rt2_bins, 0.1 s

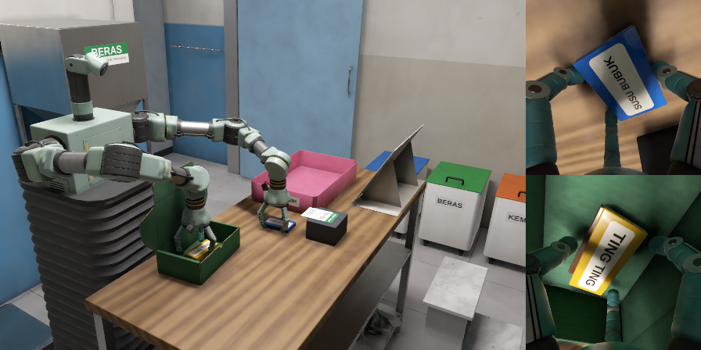R 441 31 885, 0 0 -100, -100 9 0, 93, tips 0 -54 147, 47 27 146, -47 27 147. L 580 327 866, 0 0 -100, 1 100 0, 79, tips 0 56 147, 36 -25 146, -35 -24 146. Base. Camera 1236 -998 1664, -44 81 -38, 88 48 1

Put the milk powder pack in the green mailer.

0 129 128 128 128 128 128 88 128 128 128 128 128 128 128 128 128 128 128 128 128 128 128 139 128 128 128 129 129 128 128 128 128 128 128 128
